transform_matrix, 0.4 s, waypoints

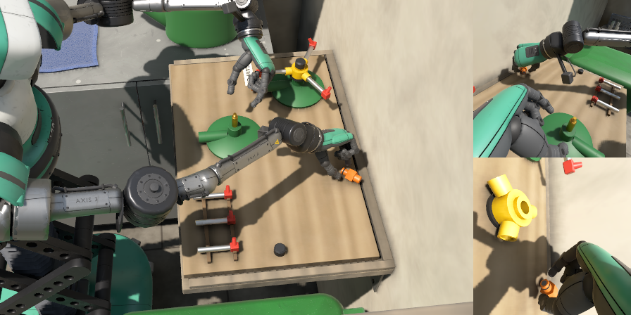R 739 31 43, 44 -34 -83, 64 77 3, 18, tips 15 23 124, 15 68 126, 7 44 74, -10 40 66, -22 40 60. L 517 191 124, -45 -55 -70, -78 63 0, 33, tips 15 -14 124, 15 -80 126, 6 -44 75, -10 -40 66, -22 -39 60. Base. Camera 436 -788 1191, 4 60 -80, 100 -6 1
right matrix: -0.627 0.639 0.445 0.739 0.543 0.768 -0.339 0.031 -0.559 0.029 -0.829 0.043; gripper: 0.018; thumb: 0.015 0.023 0.124; index: 0.015 0.068 0.126; middle: 0.007 0.044 0.074; ring: -0.010 0.040 0.066; little: -0.022 0.040 0.060
left matrix: -0.439 -0.776 -0.454 0.517 -0.542 0.631 -0.555 0.191 0.717 0.003 -0.697 0.124; gripper: 0.033; thumb: 0.015 -0.014 0.124; index: 0.015 -0.080 0.126; middle: 0.006 -0.044 0.075; ring: -0.010 -0.040 0.066; little: -0.022 -0.039 0.060
base: 0.000 0.000 0.000

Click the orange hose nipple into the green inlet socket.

right matrix: -0.632 0.632 0.448 0.741 0.538 0.774 -0.334 0.029 -0.558 0.030 -0.829 0.034; gripper: 0.008; thumb: 0.015 0.029 0.124; index: 0.016 0.059 0.126; middle: 0.006 0.044 0.074; ring: -0.010 0.040 0.065
left matrix: -0.435 -0.778 -0.453 0.517 -0.543 0.628 -0.557 0.191 0.718 0.003 -0.696 0.124; index: 0.015 -0.080 0.125; little: -0.021 -0.040 0.060
